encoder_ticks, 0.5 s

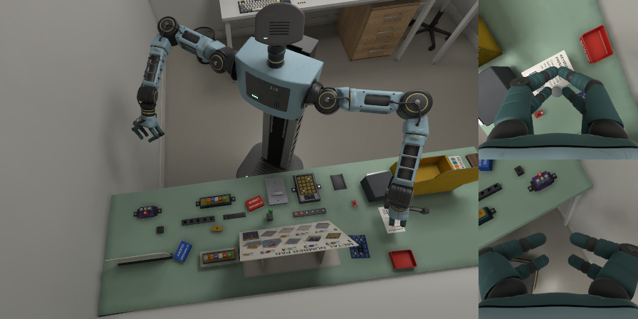R joints 26 102 -40 117 84 -39 106, 482 -419 1041, 57 9 -82, 16 -99 1, 28, tips 19 -22 109, 19 22 109, -19 22 109, -19 -22 109. L joints 54 115 -85 101 -106 59 8, 234 682 968, -5 38 -92, 98 18 2, 0, tips 19 6 130, 19 -7 130, -19 -17 131, -19 14 131. Torso joints 776. Base. Camera 761 325 2055, -36 -28 -89, -52 85 -6
2340,3210,1593,3374,3005,1607,3250,28,19,-22,109,19,22,109,-19,22,109,-19,-22,109,2657,3359,1082,3198,845,2719,2139,0,19,6,130,19,-7,130,-19,-17,131,-19,14,131,776,0,0,2048

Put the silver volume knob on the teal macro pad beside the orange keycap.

2341,3211,1593,3374,3007,1606,3248,28,19,-22,109,19,23,109,-19,22,109,-19,-22,109,2653,3365,1113,3445,821,2754,2208,0,19,4,129,19,-4,129,-19,-12,129,-19,9,129,775,0,0,2048
